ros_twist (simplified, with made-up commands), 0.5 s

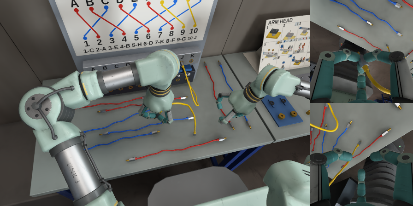R 396 -204 1045, 14 27 -95, -96 -20 -20, 42, tips 0 -29 133, 25 14 133, -25 15 133. L 402 63 1117, 0 0 -100, 86 -51 0, 10, tips 0 14 131, 12 -6 131, -10 -6 131. Base. Camera 74 168 1698, 55 -16 -82, -23 -97 3

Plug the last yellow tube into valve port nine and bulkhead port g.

right_twist: {linear: {x: -0.006, y: -0.014, z: -0.031}, angular: {x: 0.26, y: 0.03, z: 0.21}}
right_gripper: {position: 0.042}
right_thumb: {thumb_x: 0.000, thumb_y: 0.000, thumb_z: 0.000}
right_index: {index_x: 0.000, index_y: 0.000, index_z: 0.000}
right_middle: {middle_x: 0.000, middle_y: 0.000, middle_z: 0.000}
left_twist: {linear: {x: 0.012, y: 0.043, z: -0.081}, angular: {x: 0.00, y: 0.00, z: 0.00}}
left_gripper: {position: 0.000}
left_thumb: {thumb_x: 0.000, thumb_y: 0.000, thumb_z: 0.000}
left_index: {index_x: 0.000, index_y: 0.000, index_z: 0.000}
left_middle: {middle_x: 0.000, middle_y: 0.000, middle_z: 0.000}
cmd_vel: {linear: {x: 0.000, y: 0.000}, angular: {z: 0.000}}
